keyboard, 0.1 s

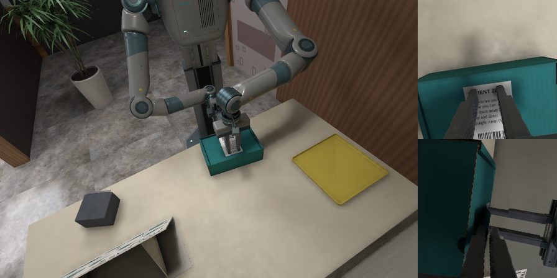R -17 690 637, 27 18 -95, 5 -98 -17, 8. L 7 697 553, 0 100 0, -96 0 -28, 30. Base. Camera 790, -10 74 66, 99 14 0

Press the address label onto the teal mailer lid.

R> a3 r2 w9 z7 L> r2
